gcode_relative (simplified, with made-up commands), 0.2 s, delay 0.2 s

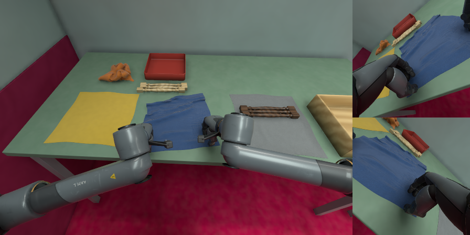R 485 -122 16, 1 1 -100, 99 12 1, 32, tips 16 22 123, 26 70 125, 6 71 124, -15 71 121. L 452 102 16, 1 -1 -100, -99 -12 -1, 23, tips 17 -29 123, 25 -66 124, 6 -69 124, -14 -63 121. Base. Head 0 49. Camera 127 0 537, 66 0 -75, 0 -100 0

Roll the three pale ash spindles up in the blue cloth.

T1 G91 G1 X0.5 Y0.1 Z-0.2 A0.0 B0.0 C0.0 S17.7
T1 M100 (thumb) 0.0 3.4 -0.2
T1 M100 (index) -0.4 -4.7 0.0
T1 M100 (middle) 0.0 -4.8 -0.1
T1 M100 (ring) 0.3 -3.8 0.0
T2 G91 G1 X0.8 Y-0.4 Z0.3 A0.0 B0.0 C0.0 S10.8
T2 M100 (thumb) 0.0 -1.1 0.0
T2 M100 (index) -0.2 1.6 -0.2
T2 M100 (middle) 0.0 1.7 -0.6
T2 M100 (ring) 0.2 1.9 0.0
